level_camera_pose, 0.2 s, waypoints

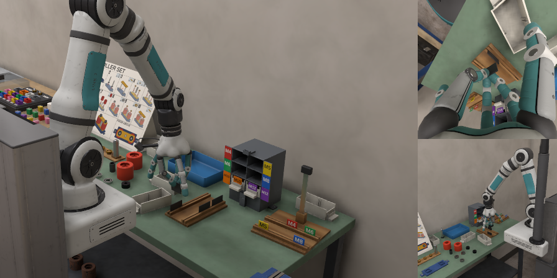R -68 734 1425, 10 99 -8, 79 -3 61, 1, tips 0 -7 147, 94 -30 143, 6 7 148, -6 7 148, -94 -30 143. Base. Camera 852, 2 38 92, 100 -4 0
R483683606510599492579497561001t500500500i500500500m500500500r500500500l500500500 B500500500

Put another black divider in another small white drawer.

R483684606510599492579497561000t500506497i501500500m494494496r505495496
